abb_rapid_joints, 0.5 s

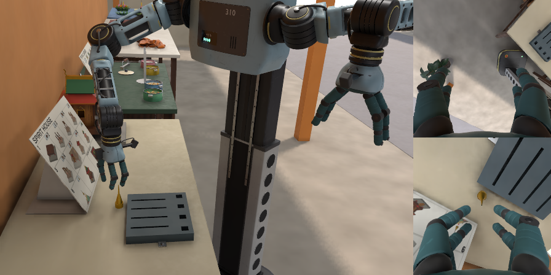R joints 63 34 -109 86 66 -56 -17, 419 -161 849, 0 0 -100, 17 99 0, 38, tips 18 -27 131, 19 27 131, -19 27 131, -19 -27 131. L joints 56 116 -53 114 -75 89 -87, 304 506 1216, 0 0 -100, 0 -100 0, 112, tips 19 66 131, 19 -66 131, -19 -66 131, -19 66 131. Torso joints 876. Base. Camera 1070 760 1500, -70 -58 -40, -66 75 6
T_ROB_R: MoveAbsJ [63.3,34.5,-108.9,86.1,66.2,-56.4,-17.5], vmax, fine, tool0;
T_ROB_R: g_MoveTo 37.7;
T_ROB_R: Set_thumb [18.4,-26.7,130.8];
T_ROB_R: Set_index [18.6,27.3,130.8];
T_ROB_R: Set_middle [-18.6,27.2,130.9];
T_ROB_R: Set_ring [-18.6,-27.4,130.6];
T_ROB_L: MoveAbsJ [55.7,116.2,-53.0,114.2,-74.6,89.0,-87.3], vmax, fine, tool0;
T_ROB_L: g_MoveTo 111.7;
T_ROB_L: Set_thumb [18.6,66.1,131.0];
T_ROB_L: Set_index [18.6,-66.2,131.0];
T_ROB_L: Set_middle [-18.6,-66.2,131.0];
T_ROB_L: Set_ring [-18.6,66.2,131.0];
Set_torso [875.9];
Set_base [0.0,0.0,0.0];

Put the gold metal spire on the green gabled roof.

T_ROB_R: MoveAbsJ [54.2,25.7,-108.8,67.5,66.5,-48.4,-23.6], vmax, fine, tool0;
T_ROB_R: g_MoveTo 38.3;
T_ROB_R: Set_thumb [18.4,-26.8,130.8];
T_ROB_R: Set_middle [-18.6,27.3,130.9];
T_ROB_R: Set_ring [-18.6,-28.0,130.5];
Set_base [-0.1,0.0,0.0];
